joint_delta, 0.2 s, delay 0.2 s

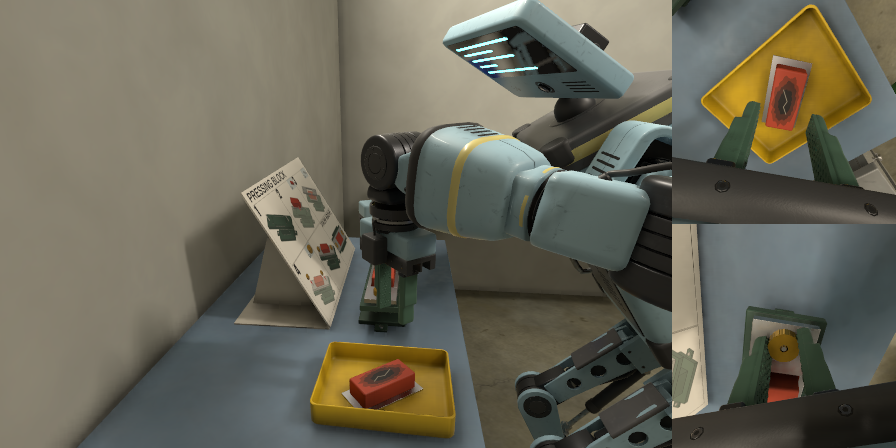R joints 118 2 -80 83 -95 99 145, 488 63 888, 0 0 -100, -90 -44 0, 24. L joints -35 107 77 116 -80 95 -96, 440 378 936, 1 0 -100, -67 75 0, 42. Torso joints 334. Base. Camera 387 916 1229, 23 -93 -30, -97 -23 -3

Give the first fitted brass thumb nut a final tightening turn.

R501500501500501501504519 L500503499500501499513500 B500500500
